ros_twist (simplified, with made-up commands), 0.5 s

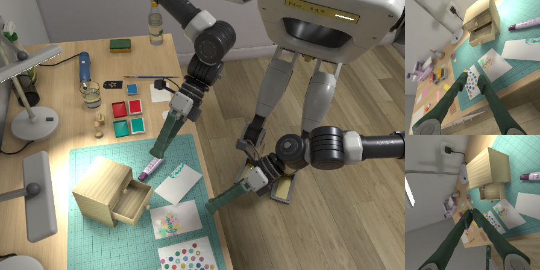R 697 -261 239, 77 -18 -61, -62 -2 -78, 0. L 723 -85 140, 57 -58 -58, -73 -3 -68, 27. Camera 1182 35 993, -60 -22 -77, -39 92 5

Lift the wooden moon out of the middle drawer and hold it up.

finished: true
